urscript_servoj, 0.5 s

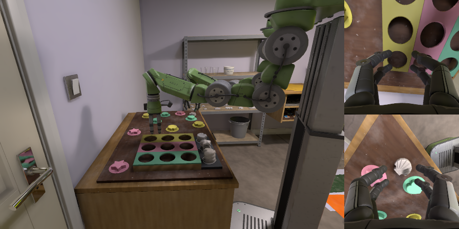R joints 14 7 52 50 55 -142 -121, 551 -316 68, 0 0 -100, -95 30 0, 62, tips 18 -39 147, 18 39 147, -18 39 147, -18 -39 147. L joints 0 8 70 28 50 -135 -9, 581 196 105, 0 0 -100, -51 86 0, 41, tips 19 29 146, 18 -29 147, -18 -30 147, -18 29 147. Torso joints 726. Base. Camera 171 895 456, 39 -86 -33, -91 -40 -3
servoj([0.2454, 0.1214, 0.9160, 0.8812, 0.9614, -2.4737, -2.1202]) # right
rq_move(130) # right
set_thumb([0.018, -0.039, 0.147]) # right
set_index([0.018, 0.039, 0.147]) # right
set_middle([-0.018, 0.039, 0.147]) # right
set_ring([-0.018, -0.039, 0.147]) # right
servoj([0.0000, 0.1411, 1.2298, 0.4817, 0.8791, -2.3516, -0.1634]) # left
rq_move(172) # left
set_thumb([0.019, 0.029, 0.146]) # left
set_index([0.018, -0.029, 0.147]) # left
set_middle([-0.018, -0.030, 0.147]) # left
set_ring([-0.018, 0.029, 0.147]) # left
set_torso([0.726])
set_base([0.000, 0.000, 0.0000])

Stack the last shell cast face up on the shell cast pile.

servoj([0.2519, 0.1081, 0.8404, 0.9227, 0.8964, -2.3766, -2.1757]) # right
rq_move(129) # right
set_middle([-0.018, -0.029, 0.147]) # left
set_base([0.000, 0.000, -0.0004])
